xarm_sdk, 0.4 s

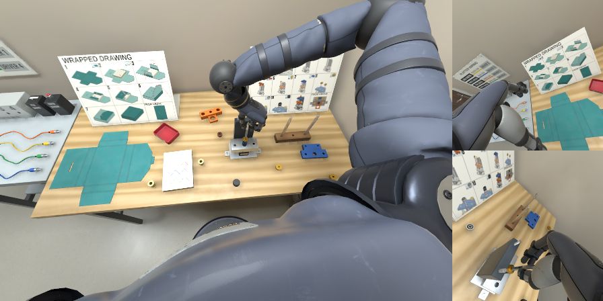R 412 -227 186, -2 11 -99, -27 -96 -10, 9, tips 16 32 125, 21 55 123, 4 57 123, -10 40 66, -21 39 60. L 507 341 459, 0 0 -100, -100 0 0, 96, tips 15 12 123, 23 -106 124, 6 -106 125, -10 -40 66, -21 -39 59. Base. Head -21 61. Camera 111 -25 642, 46 -18 -87, -36 -93 0
right.set_servo_cartesian([411.6, -227.2, 185.6, -174.1, 2.8, -15.7])
right.set_gripper_position(78)
right.move_thumb(16.1, 32.3, 124.7)
right.move_index(21.0, 54.8, 123.3)
right.move_middle(4.2, 57.2, 122.7)
right.move_ring(-9.7, 40.2, 66.1)
right.move_little(-21.4, 39.1, 59.6)
left.set_servo_cartesian([507.4, 340.8, 458.9, -180.0, 0.1, -90.0])
left.set_gripper_position(850)
left.move_thumb(15.1, 12.3, 123.0)
left.move_index(23.2, -105.5, 124.3)
left.move_middle(5.9, -106.2, 125.3)
left.move_ring(-10.0, -40.2, 66.1)
left.move_little(-21.4, -39.1, 59.4)
base.move(0.0, 0.0, 0.0)
head.move(-21.3, 60.6)

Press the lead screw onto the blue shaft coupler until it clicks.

right.set_servo_cartesian([410.1, -227.7, 141.7, -189.7, 0.0, -16.2])
right.set_gripper_position(316)
right.move_thumb(15.1, 20.2, 124.1)
right.move_index(23.2, 71.9, 125.2)
right.move_middle(6.4, 72.5, 125.4)
right.move_ring(-9.8, 40.4, 66.0)
right.move_little(-20.8, 39.1, 59.8)
left.set_servo_cartesian([508.2, 342.0, 458.2, -180.0, 0.0, -90.0])
left.move_thumb(15.1, 12.0, 123.1)
left.move_index(22.6, -105.7, 124.2)
left.move_middle(5.5, -106.2, 125.3)
left.move_ring(-10.1, -39.9, 66.5)
left.move_little(-20.9, -39.1, 60.1)
head.move(-21.2, 60.6)
